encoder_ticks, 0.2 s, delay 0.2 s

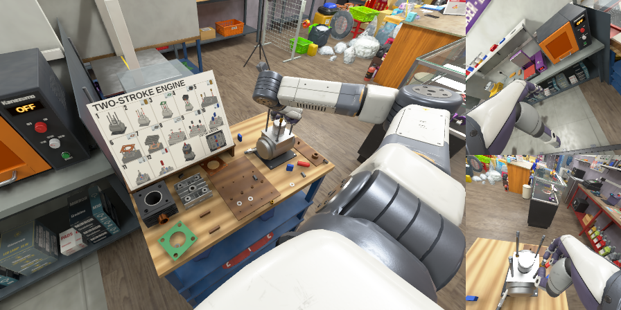R joints 12 84 -19 109 44 -103 145, 420 -601 228, 30 -18 -94, -50 -86 0, 8, tips 17 30 107, 18 63 108, 7 43 74, -10 40 65, -21 39 59. L joints -7 89 55 110 93 -100 19, 394 467 516, 0 0 -100, -100 0 0, 96, tips 15 12 123, 21 -106 124, 4 -106 125, -13 -107 122, -28 -104 102. Torso joints 774. Base. Head -44 47. Camera 107 -55 685, 49 -48 -73, -70 -72 0
2180,3004,1829,3285,2549,878,3700,8,17,30,107,18,63,108,7,43,74,-10,40,65,-21,39,59,1969,3056,2670,3297,3103,906,2263,96,15,12,123,21,-106,124,4,-106,125,-13,-107,122,-28,-104,102,774,0,0,2048,1546,2582

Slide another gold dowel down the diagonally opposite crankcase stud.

2173,3011,1830,3291,2547,886,3719,7,17,31,107,18,62,108,7,43,73,-10,40,65,-21,39,59,1968,3056,2670,3297,3103,906,2263,96,15,12,123,21,-106,124,4,-106,125,-13,-107,122,-28,-104,102,774,0,0,2048,1547,2582
